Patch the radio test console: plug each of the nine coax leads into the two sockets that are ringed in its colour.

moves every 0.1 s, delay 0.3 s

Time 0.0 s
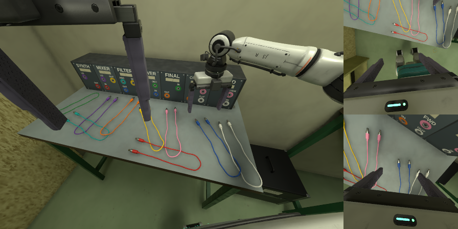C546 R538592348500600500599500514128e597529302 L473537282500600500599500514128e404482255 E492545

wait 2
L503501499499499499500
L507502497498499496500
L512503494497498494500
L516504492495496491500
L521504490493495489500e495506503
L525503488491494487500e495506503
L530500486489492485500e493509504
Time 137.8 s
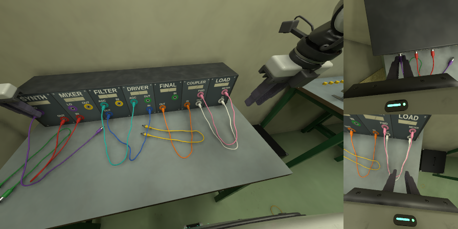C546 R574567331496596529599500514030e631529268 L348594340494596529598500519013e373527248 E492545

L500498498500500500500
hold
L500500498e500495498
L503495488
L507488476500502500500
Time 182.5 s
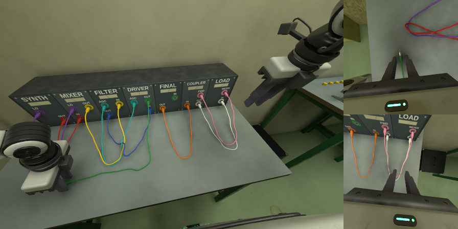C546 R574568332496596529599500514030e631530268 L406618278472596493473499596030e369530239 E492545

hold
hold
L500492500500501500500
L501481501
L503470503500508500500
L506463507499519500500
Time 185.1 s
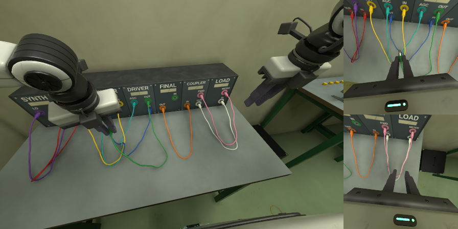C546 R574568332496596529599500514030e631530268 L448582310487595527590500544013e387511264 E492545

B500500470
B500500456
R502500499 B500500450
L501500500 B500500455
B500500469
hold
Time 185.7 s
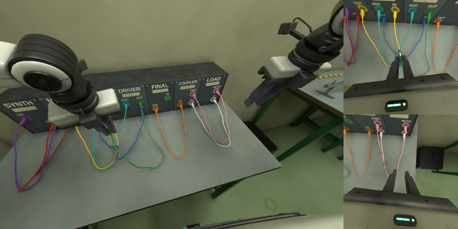C546 R574568331496596529599500514030e631530268 L448582310487595527590500544013e387511264 E492545

R498500501 L498500500
hold
hold
hold
L512501510500501500500
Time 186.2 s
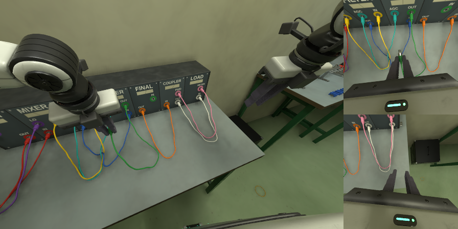C546 R574568331496596529599500515030e631530267 L448582310487595527590500544013e387511264 E492545

L524503520
L533505528500502500500
L537506532500503500500
L537506535e538501527
L537506537501502499500e538503524
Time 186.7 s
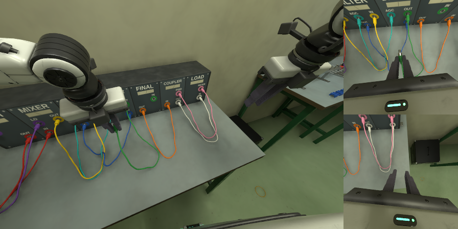C546 R574568331496596529599500514030e631530268 L453583314487596527590500544013e392510269 E492545

L535507538501503499500e536507521
L531509540501503500500e537510519
L526511543501503500500e536513517
L522511544501503499500e533515514
L513511539
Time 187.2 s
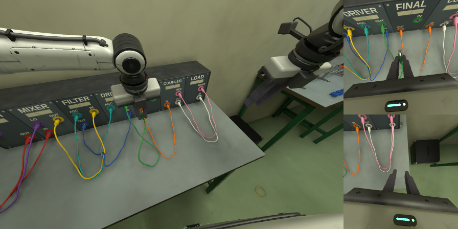C546 R574568331496596529599500514030e631530268 L473586334488596526592500540013e413512284 E492545

L505510533501502500500
L499508525
L497506517
L497503509
hold
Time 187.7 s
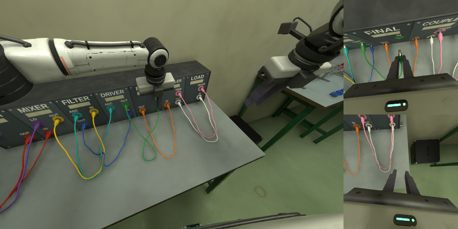C546 R574568331496596529599500514030e631530268 L482592355489596526593501536013e430520291 E492545

hold
hold
L497500508
L494500515501499500500
L494500516
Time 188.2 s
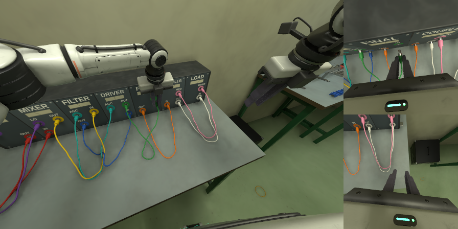C546 R574568332496596529599500514030e631530268 L481594360490596527594500535013e432522292 E492545

L495500516
L494500517
L493499519
L493499518
L495499513
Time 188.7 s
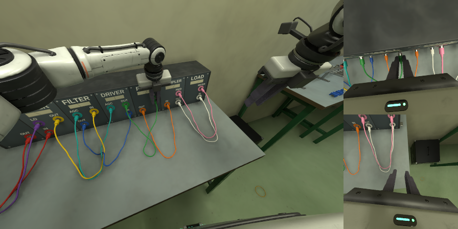C546 R574568332496596529599500514030e631530268 L479594366490596526593500536013e435525293 E492545

L497499506
L500499499e489492498
L501499498e493492498
hold
hold
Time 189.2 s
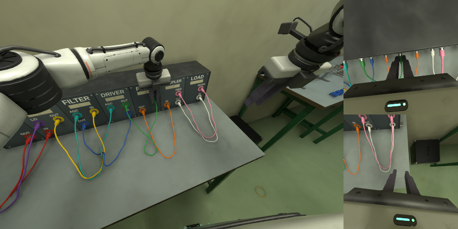C546 R574568332496596529599500514030e631530268 L478594367489596526593500536013e437526293 E492545

hold
L501498498500500500517
hold
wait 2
L500499499
hold
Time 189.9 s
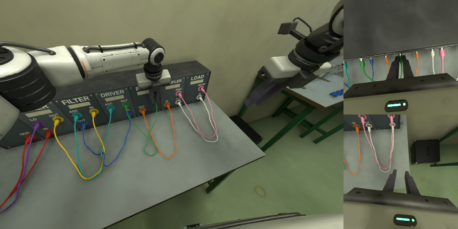C546 R574568331496596529599500514030e631530267 L479594367489595528593500536015e436524292 E492545

L501495497
L503484491
L506474483
L510468474
L512467466
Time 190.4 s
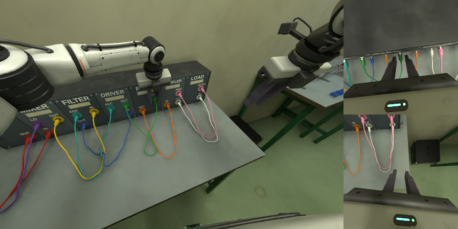C546 R574568331496596529599500514030e631530268 L479592366489595528593500536030e435523292 E492545

L514470461e492475491
L515475458e494477491
L516478457e496481492
L515483460e498484493
L512488467e500488494
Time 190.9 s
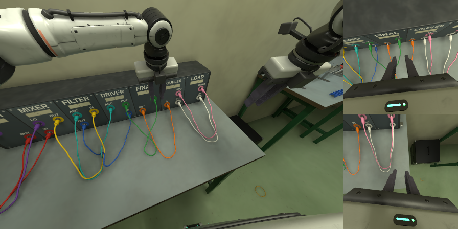C546 R574568332496596529599500514030e631530268 L485575349489595529593500536030e430512289 E492545

L508493478
hold
hold
L500501500
hold
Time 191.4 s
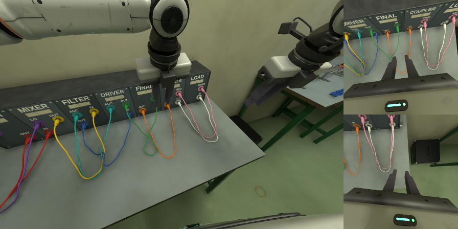C546 R574568331496596529599500514030e631530268 L492568332489595528593500536030e429504285 E492545

E509500
E532501
E562502
E584502
E586502
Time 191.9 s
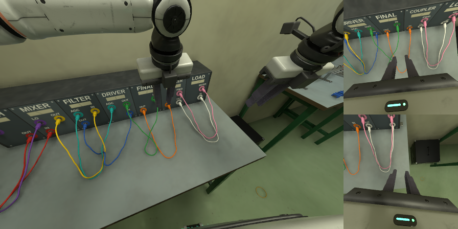C546 R576568330497596529599500512030e632530265 L494568332490595528594500534030e430504286 E493545

E565502
hold
hold
hold
hold
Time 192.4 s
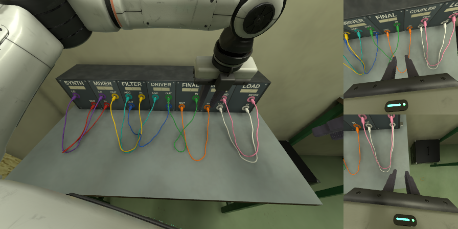C546 R608567294508596528597500474030e636529213 L533568327501595530600500496030e457504309 E516546

hold
hold
hold
hold
hold
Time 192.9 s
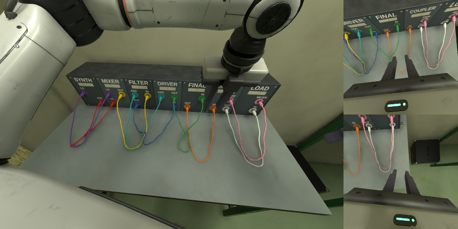C546 R610567291509596528596500471030e635529209 L536568326502595530600500492030e460504311 E518546

hold
hold
hold
hold
hold
